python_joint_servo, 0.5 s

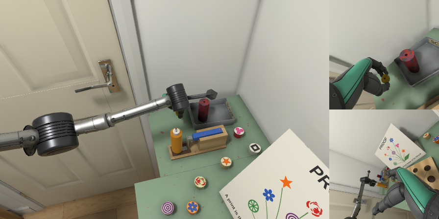R joints 2 22 -8 113 92 -50 42, 440 -46 241, -13 99 10, 95 15 -26, 96, tips 15 -12 123, 21 106 124, 4 106 125, -13 107 122, -28 104 102. L joints 47 25 -14 54 -9 -88 79, 583 488 75, 1 1 -100, -9 -100 -2, 21, tips 14 -29 124, 24 -64 125, 6 -65 125, -10 -41 58, -21 -40 53. Torso joints 318. Base. Camera 473 -11 691, 7 65 -76, 98 -19 -7
right.servo_j([0.028, 0.392, -0.132, 1.970, 1.605, -0.874, 0.730])
right.gripper.move(0.096)
right.move_thumb(0.015, -0.012, 0.123)
right.move_index(0.021, 0.106, 0.124)
right.move_middle(0.004, 0.106, 0.125)
right.move_ring(-0.013, 0.107, 0.122)
right.move_little(-0.028, 0.104, 0.102)
left.servo_j([0.813, 0.445, -0.237, 0.935, -0.163, -1.530, 1.384])
left.gripper.move(0.021)
left.move_thumb(0.014, -0.029, 0.124)
left.move_index(0.024, -0.064, 0.125)
left.move_middle(0.006, -0.065, 0.125)
left.move_ring(-0.010, -0.041, 0.058)
left.move_little(-0.021, -0.040, 0.053)
torso.move(0.318)
base.move(0.000, 0.000, 0.000)

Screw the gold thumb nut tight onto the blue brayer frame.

right.servo_j([0.027, 0.391, -0.132, 1.968, 1.606, -0.874, 0.728])
left.servo_j([0.763, 0.441, -0.266, 1.345, -0.155, -1.905, 1.374])
left.gripper.move(0.006)
left.move_thumb(0.016, -0.038, 0.121)
left.move_index(0.023, -0.059, 0.123)
left.move_middle(0.006, -0.062, 0.124)
left.move_ring(-0.010, -0.042, 0.057)
left.move_little(-0.021, -0.041, 0.052)
